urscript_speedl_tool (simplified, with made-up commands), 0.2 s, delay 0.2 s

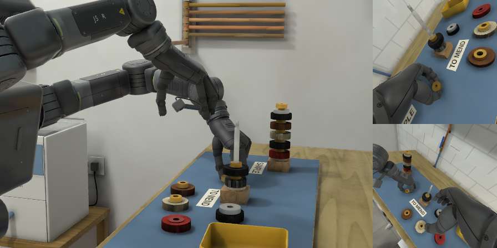R -3 147 973, -3 96 27, 99 0 11, 67, tips 15 5 124, 22 88 125, 4 88 126, -12 88 122, -27 87 110. L 104 336 1157, 0 100 0, -62 0 79, 21, tips 15 -29 124, 24 -65 125, 7 -64 125, -10 -43 56, -22 -42 51. Camera 1233, 0 18 98, 100 -1 0

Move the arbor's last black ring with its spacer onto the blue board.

right: speedl(in_tool([0.085, 0.200, 0.028, -0.12, 0.00, 0.38]), a=5)
right: rq_move(76)
right: set_thumb([0.000, 0.000, 0.000])
right: set_index([0.000, 0.000, 0.000])
right: set_middle([0.000, 0.000, 0.000])
right: set_ring([0.000, 0.000, 0.000])
right: set_little([0.000, 0.000, 0.000])
left: speedl(in_tool([-0.002, 0.001, 0.001, 0.00, 0.00, 0.00]), a=5)
left: rq_move(240)
left: set_thumb([0.000, 0.000, 0.000])
left: set_index([0.000, 0.000, 0.000])
left: set_middle([0.000, 0.000, 0.000])
left: set_ring([0.000, 0.000, 0.000])
left: set_little([0.000, 0.000, 0.000])
